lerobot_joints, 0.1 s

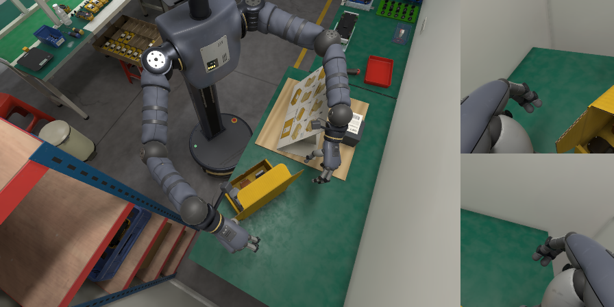R joints 62 38 -30 65 64 -70 3, 718 -314 1066, 8 28 -95, 98 15 13, 64, tips 15 7 124, 24 87 126, 6 87 125, -10 41 65, -22 39 59. L joints 87 24 -91 65 98 -42 25, 691 21 1026, -14 -42 -90, -94 35 -2, 65, tips 15 -6 124, 24 -86 125, 6 -87 125, -10 -40 66, -22 -39 59. Torso joints 726. Base. Camera 759 -352 1815, -36 20 -91, 59 80 -6
{"right_j1.pos": 62.3, "right_j2.pos": 37.5, "right_j3.pos": -29.8, "right_j4.pos": 65.4, "right_j5.pos": 63.9, "right_j6.pos": -70.1, "right_j7.pos": 2.7, "right_grip.pos": 67, "right_thumb_x.pos": 14.7, "right_thumb_y.pos": 7.2, "right_thumb_z.pos": 124.3, "right_index_x.pos": 24.0, "right_index_y.pos": 86.6, "right_index_z.pos": 125.6, "right_middle_x.pos": 6.5, "right_middle_y.pos": 86.7, "right_middle_z.pos": 125.1, "right_ring_x.pos": -9.6, "right_ring_y.pos": 40.7, "right_ring_z.pos": 65.4, "right_little_x.pos": -21.5, "right_little_y.pos": 39.1, "right_little_z.pos": 59.3, "left_j1.pos": 87.2, "left_j2.pos": 24.0, "left_j3.pos": -91.3, "left_j4.pos": 65.4, "left_j5.pos": 98.0, "left_j6.pos": -42.5, "left_j7.pos": 25.2, "left_grip.pos": 68, "left_thumb_x.pos": 14.8, "left_thumb_y.pos": -6.4, "left_thumb_z.pos": 124.2, "left_index_x.pos": 23.9, "left_index_y.pos": -86.5, "left_index_z.pos": 125.2, "left_middle_x.pos": 6.1, "left_middle_y.pos": -86.7, "left_middle_z.pos": 125.5, "left_ring_x.pos": -10.2, "left_ring_y.pos": -40.0, "left_ring_z.pos": 65.8, "left_little_x.pos": -21.5, "left_little_y.pos": -38.6, "left_little_z.pos": 59.2, "t1.pos": 725.8, "forward.pos": 0.0, "left.pos": 0.0, "turn_left.pos": 0.0}

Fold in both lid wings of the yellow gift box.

{"right_j1.pos": 61.8, "right_j2.pos": 37.0, "right_j3.pos": -26.7, "right_j4.pos": 53.7, "right_j5.pos": 74.1, "right_j6.pos": -72.5, "right_j7.pos": -13.1, "right_grip.pos": 67, "right_thumb_x.pos": 14.7, "right_thumb_y.pos": 7.3, "right_thumb_z.pos": 124.3, "right_index_x.pos": 24.1, "right_index_y.pos": 87.1, "right_index_z.pos": 125.7, "right_middle_x.pos": 6.4, "right_middle_y.pos": 87.0, "right_middle_z.pos": 125.3, "right_ring_x.pos": -9.6, "right_ring_y.pos": 40.7, "right_ring_z.pos": 65.5, "right_little_x.pos": -21.5, "right_little_y.pos": 38.9, "right_little_z.pos": 59.7, "left_j1.pos": 83.8, "left_j2.pos": 21.7, "left_j3.pos": -87.9, "left_j4.pos": 59.3, "left_j5.pos": 101.8, "left_j6.pos": -42.9, "left_j7.pos": 14.3, "left_grip.pos": 68, "left_thumb_x.pos": 14.3, "left_thumb_y.pos": -6.4, "left_thumb_z.pos": 124.0, "left_index_x.pos": 23.9, "left_index_y.pos": -86.7, "left_index_z.pos": 125.2, "left_middle_x.pos": 6.1, "left_middle_y.pos": -86.9, "left_middle_z.pos": 125.5, "left_ring_x.pos": -10.3, "left_ring_y.pos": -40.0, "left_ring_z.pos": 65.6, "left_little_x.pos": -20.9, "left_little_y.pos": -38.8, "left_little_z.pos": 58.4, "t1.pos": 725.8, "forward.pos": 0.0, "left.pos": 0.0, "turn_left.pos": 0.0}
